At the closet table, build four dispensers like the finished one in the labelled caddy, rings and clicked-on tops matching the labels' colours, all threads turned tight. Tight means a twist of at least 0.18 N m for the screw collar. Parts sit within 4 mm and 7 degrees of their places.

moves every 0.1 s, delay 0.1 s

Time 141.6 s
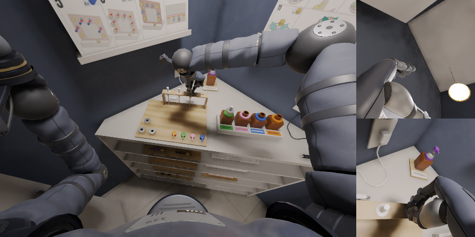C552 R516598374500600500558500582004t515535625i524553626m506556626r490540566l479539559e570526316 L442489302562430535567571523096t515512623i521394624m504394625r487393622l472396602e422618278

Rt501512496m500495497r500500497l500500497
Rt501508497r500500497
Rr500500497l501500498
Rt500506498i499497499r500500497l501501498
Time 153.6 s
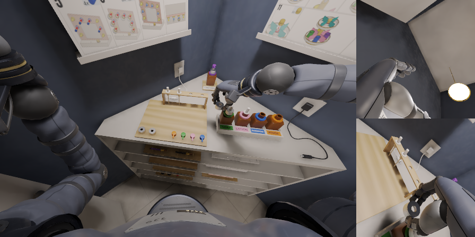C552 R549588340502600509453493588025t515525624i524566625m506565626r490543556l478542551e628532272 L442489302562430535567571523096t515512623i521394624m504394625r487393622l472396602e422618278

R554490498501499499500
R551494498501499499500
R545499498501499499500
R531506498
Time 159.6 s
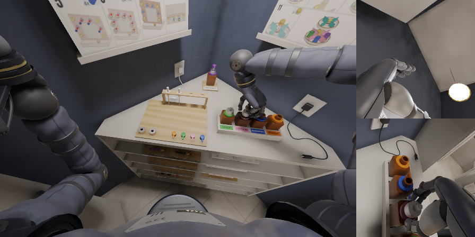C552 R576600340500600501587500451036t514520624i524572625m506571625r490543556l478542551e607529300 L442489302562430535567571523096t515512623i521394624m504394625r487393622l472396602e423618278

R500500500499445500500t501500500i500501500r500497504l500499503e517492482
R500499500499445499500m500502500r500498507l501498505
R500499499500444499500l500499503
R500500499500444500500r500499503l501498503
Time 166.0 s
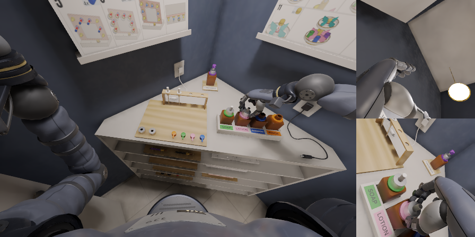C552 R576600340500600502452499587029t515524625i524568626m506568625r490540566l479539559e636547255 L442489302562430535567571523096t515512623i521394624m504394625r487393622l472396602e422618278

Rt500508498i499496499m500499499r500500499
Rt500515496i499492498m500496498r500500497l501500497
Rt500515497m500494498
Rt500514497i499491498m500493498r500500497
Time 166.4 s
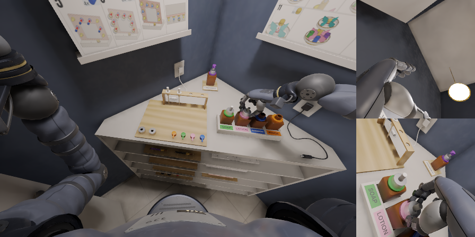C552 R576600340500600501451499587026t516527624i524567626m506568625r490540563l479539557e636547255 L442489302562430535567571523096t515512623i521394624m504394625r487393622l472396602e422618278

Rr500500497l501501497
R500500500500502500500t500514496m500493498
R500500500500505500500t501515496r500500497l500500498
R500501499499517500500i498491498r500500497l500500498
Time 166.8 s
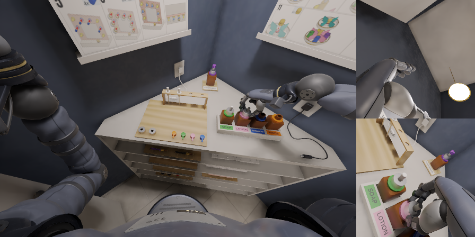C552 R576600340500600501454499589026t515527624i524567626m506568625r490540560l479540554e636547255 L442489302562430535567571523096t515512623i521394624m504394625r487393622l472396602e422618278

R500501499499530500500t501516495i498491497l500500498
R499500500500539500500m500492497r500501498l500501498
R500501501500545500500t502517495i498490497e493494526
R500501501500550500500t503519495i498490497m500491497r500501499l500501499
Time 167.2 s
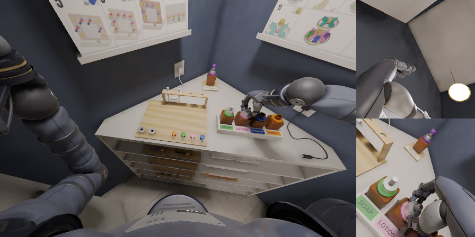C552 R576600340500600500506500600025t514527624i524566625m506568625r490541557l479540552e635545261 L442489302562430535567571523096t515512623i521394624m504394625r487393622l472396602e422618278

R499500501500553501500r499501499l500501499
R499500501500556501500
R500501501500557500500r500501499
R500501500500557500500e466488550
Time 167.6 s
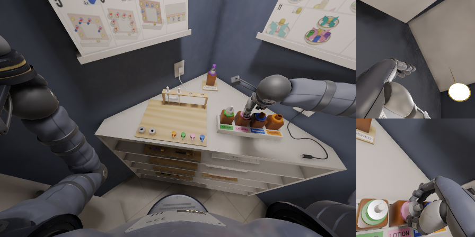C552 R576600340499600501576500565025t514527624i524566625m506567625r490542556l478541551e625540281 L442489302562430535567571523096t515512623i521394624m504394625r487393622l472396602e422617278

R499501500499557500500e465481543
R500500500499557500500e464472535
R501500500500557500500e466473527
R501500500500557500500
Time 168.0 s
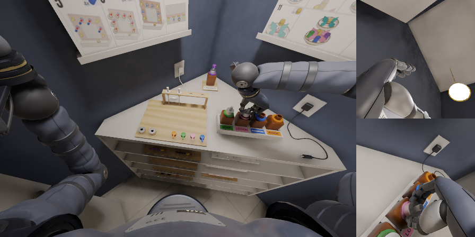C552 R576601340500600501599500487025t514527624i524566625m506567625r490542556l478541551e611531296 L442489302562430535567571523096t515512623i521394624m504394625r487393622l472396602e423618278

R500500500500557501500e482497515
R501501500500557501500e486495510
R501500500500556501500
R500500500500556501500
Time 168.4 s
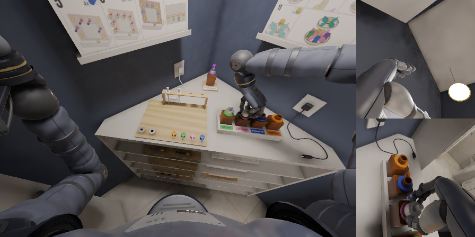C552 R576601340500600501557501418025t514526624i524566625m506567625r490542556l478541551e605530301 L442489302562430535567571523096t515512623i521394624m504394625r487393622l472396602e422618278

R500500500500556501500
R501500500500555500500t503517496i499491498m500493498r499501500e513507491
R501500500500536500500t501507498i499496499m500497499r500501500
R500500500500510500500t500499500i500501500m500501500r500499500
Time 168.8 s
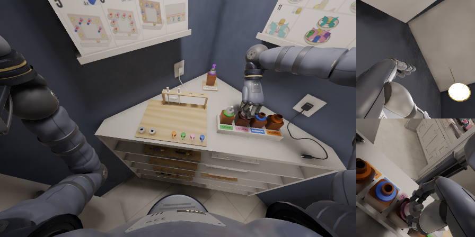C552 R576601340500600500488500401026t514526624i524567625m506568625r490543556l478541551e609533299 L442489302562430535567571523096t515512623i521394624m504394625r487393622l472396602e422618278

R499500500501481500500t500498500i500502500m500502500r500499500
R499500500501457500500t500497500i500503500m500503500
R499500500500446499500t500496500i500504500m500504500e488491507
R500500499500444499500
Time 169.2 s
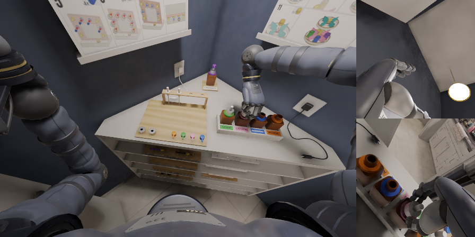C552 R576601340500600501537501407033t514523624i524570625m506571625r490542556l478541551e606531301 L442489302562430535567571523096t515512623i521394624m504394625r487393622l472396602e422618278

R500499499500443499500i500503500r500498503l501498502
R500499499500443499500t501499500r500499506l500498505e503489494
R500500500500444499500r500499505
R500500500499444499500
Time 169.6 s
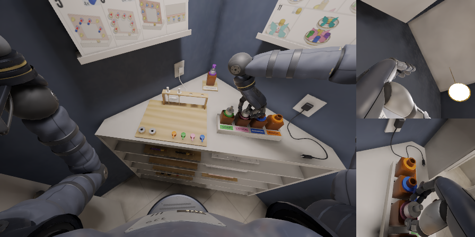C552 R576601340500600501594500466037t515521624i524573625m506573625r490540561l478539555e607527299 L442489302562430535567571523096t515512623i521394624m504394625r487393622l472396602e423618278

R500500499499444499500r500500502l501500502
R500500499500444500500r500500502e526498472
R500500499500444500500r500500502l501500502e533509465
R500500499500444500500r500500502l500500502e540525457
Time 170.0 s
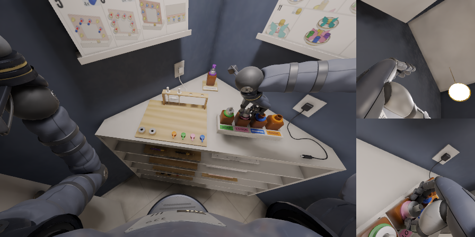C552 R576601340500600500588500547038t515521624i524573625m506573625r490540564l479539557e618528287 L442489302562430535567571523096t515512623i521394624m504394625r487393622l472396602e423618278

R501500500500444499500r500500502
R502499500501444499500l500500502
R501499500501447500500
R501500500500450500500
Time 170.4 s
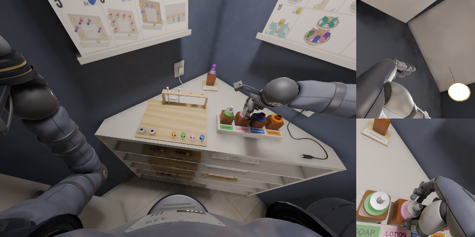C552 R575601340500600501526499596038t515521624i524573625m506573625r490540566l479539560e632540266 L442489302562430535567571523096t515512623i521394624m504394625r487393622l472396602e422618278

R501500501500454500500t500505500i500495500m500496500
R501500501500457500500
R501500501500459500500i500495500m500496500
R501500501500472501500t500504500i500495500m500496500
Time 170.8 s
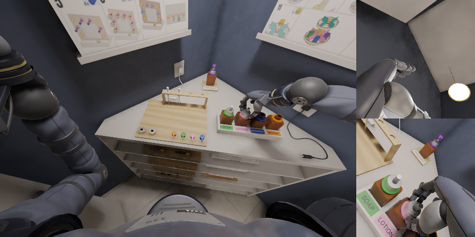C552 R576601339501600501462500593029t515525624i524569626m506569625r490540566l479539560e636546255 L442489302562430535567571523096t515512623i521394624m504394625r487393622l472396602e422618278

R501499501500490501500t500499500i499499500m500496500
R501500500500510500500t500501500i499498500m501500500
R500501499500528500500t500509498i499495499m500498499r500500499l500500499
R500500499500538500500t501517496i499492498m500495498r500500497l501500497e498500512
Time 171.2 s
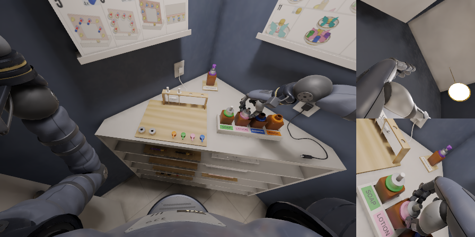C552 R576601340500600501471500596028t514525624i524568626m506568625r490540566l479539560e636546256 L442489302562430535567571523096t515512623i521394624m504394625r487393622l472396602e422618278

R500500500500544500500t502520495i499489497m500491497
R499500501500548501500t503519495r500500497l501500497e489494535
R499500501501552501500r500500497l501500497
R499500501500555500500r500500497
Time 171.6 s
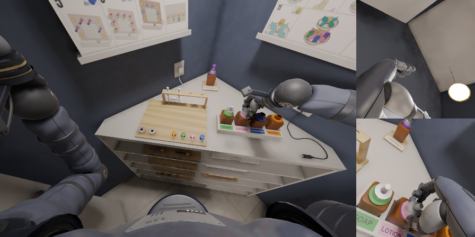C552 R576601340500600501539499592025t514527624i525567626m507568625r490540562l479539556e632544269 L442489302562430535567571523096t515512623i521394624m504394625r487393622l472396602e422618278

R499500501500542500500t504518495m499491497r500500497l500500498
R499500501500520499500
R501500499r500501497l500500498
R501499499500501500500
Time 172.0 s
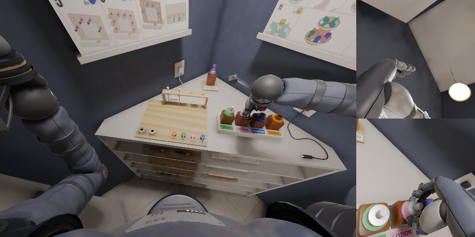C552 R576601340501600501570499571025t514527624i524567626m506567625r491540558l479539553e627542280 L442489302562430535567571523096t515512623i521394624m504394625r487393622l472396602e422617278

hold
Rt504519494r499501499l500501499
R500500501500506500500t505529489i497485495m500487494
R500500500500517500500t505531488i497483494m500486494r499501499l500501499
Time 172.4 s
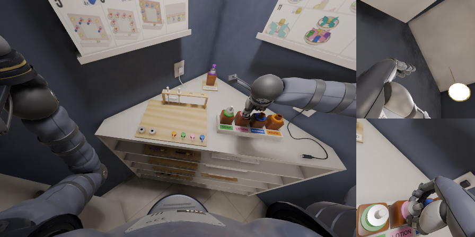C552 R576601340500600501573499569025t515527624i524567626m506567625r490541557l479540552e626542280 L442489302562430535567571523096t515512623i521394624m504394625r487393622l472396602e422617278

R500500500500524500500t506533487i497481494m499484493r500502499l500501499
R500500501500526500500
R500500500500526500500l500501500e484496520
R500500500500526500500e484490518
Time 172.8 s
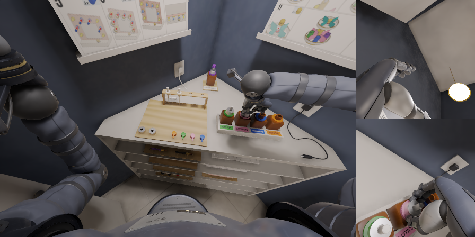C552 R576601340500600501593499538024t515527624i524567626m505566625r490543556l478541551e620541289 L442489302562430535567571523096t515512623i521394624m504394625r487393622l472396602e422617278

R500500500500521500500e486488514
R500500500500514500500
R501500500500510500500e494492505
R500500499500497500500e502500498
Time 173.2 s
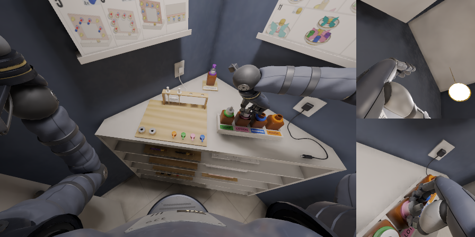C552 R576601340500600501599500515024t513527624i524566626m505567625r490543556l478542551e616537293 L442489302562430535567571523096t515512623i521394624m504394625r487393622l472396602e422618278

hold
hold
hold
hold
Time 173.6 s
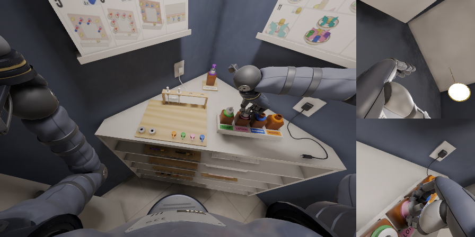C552 R575601340500600501598500521024t514527624i524566626m505566625r490543556l478542551e617537292 L442489302562430535567571523096t515512623i521394624m504394625r487393622l472396602e422617278

R500499500t504521494i498489497m500491497
Rt501504499i500498499m500498499e499495500
Rt500499500i500501500m500501500
R500499500t500498500i500502500m500502500
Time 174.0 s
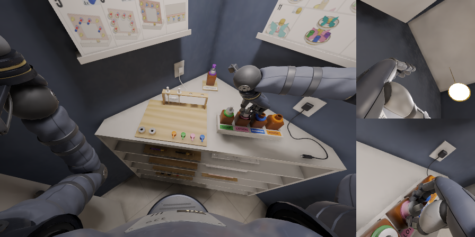C552 R575601340500600501598500521027t514525624i525567626m505567625r490543556l478542551e616536292 L442489302562430535567571523096t515512623i521394624m504394625r487393622l472396602e422617278

Rt500497500i500503500m500503500
Rt501494500i500506500m500506500r500499501l500499501
Rt501495500r500500503l500500503
Rt501498500i499503500m501502500r500498506l500499504
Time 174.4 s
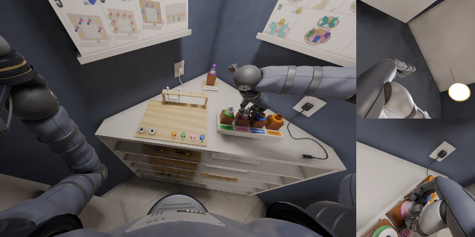C552 R575601340500600501598500521038t514520624i525573626m505573625r490543557l478541552e616536292 L442489302562430535567571523096t515512623i521394624m504394625r487393622l472396602e422617278

Rt501507500i499494500m501496501r500498509l501498507
Rt501507500m501496500
Rt500506500i500493500m500495500e499495500
Rt500500499i500493500m500494500
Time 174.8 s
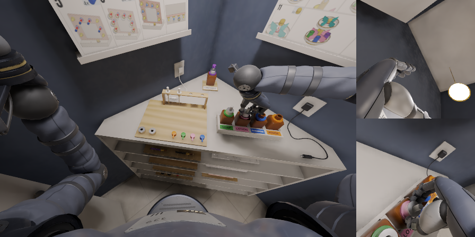C552 R575601340500600501598500521029t515525625i524568626m506569625r490541566l479539559e616536292 L442489302562430535567571523096t515512623i521394624m504394625r487393622l472396602e422618278

Ri500498499
Rt501507499i499495499m500498499
Rt502521495i499491497m500494497r500500498l500500498
R500500500t503532489i498485495m499488494r500500497l501500497
